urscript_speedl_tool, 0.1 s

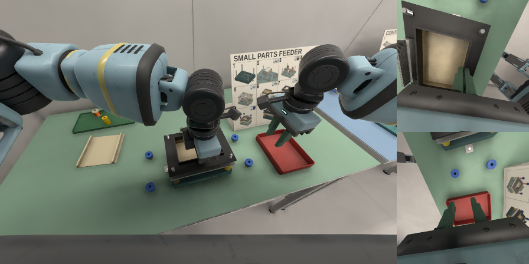R 234 327 266, 0 100 0, -26 0 97, 36. L 10 346 208, 0 100 1, 26 1 -97, 2. Base. Head 0 49. Camera 1337, 0 75 66, 100 0 0

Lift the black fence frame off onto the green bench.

speedl(in_tool([0.000, 0.000, 0.000, 0.00, 0.00, 0.00]), a=5) # right
rq_move(172) # right
speedl(in_tool([-0.001, -0.003, -0.149, 0.00, 0.00, 0.00]), a=5) # left
rq_move(255) # left
set_base([0.000, 0.000, 0.00])
set_head([0.00, 0.00])
